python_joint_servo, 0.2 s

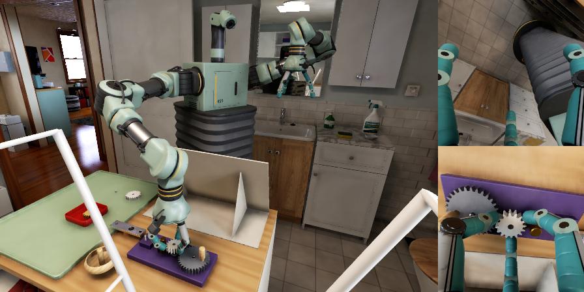R joints 87 65 -113 81 -109 75 -12, 477 -499 60, 1 -1 -100, -99 -12 -1, 39, tips 0 -27 146, 23 14 147, -25 15 146. L joints 119 36 -85 120 -99 119 -44, 359 134 406, 0 0 -100, 0 -100 0, 142, tips 0 82 147, 71 -41 147, -71 -41 147. Torso joints 475. Base. Camera 941 -725 526, -73 59 -34, 62 78 2
right.servo_j([1.511, 1.131, -1.967, 1.411, -1.900, 1.305, -0.207])
right.gripper.move(0.039)
right.move_thumb(0.000, -0.027, 0.146)
right.move_index(0.023, 0.014, 0.147)
right.move_middle(-0.025, 0.015, 0.146)
left.servo_j([2.078, 0.630, -1.483, 2.092, -1.730, 2.084, -0.765])
left.gripper.move(0.142)
left.move_thumb(0.000, 0.082, 0.147)
left.move_index(0.071, -0.041, 0.147)
left.move_middle(-0.071, -0.041, 0.147)
torso.move(0.475)
base.move(0.000, 0.000, 0.000)

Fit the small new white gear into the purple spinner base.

right.servo_j([1.499, 1.131, -1.966, 1.419, -1.910, 1.288, -0.186])
right.gripper.move(0.024)
right.move_thumb(0.000, -0.022, 0.145)
right.move_index(0.015, 0.009, 0.144)
right.move_middle(-0.017, 0.012, 0.144)
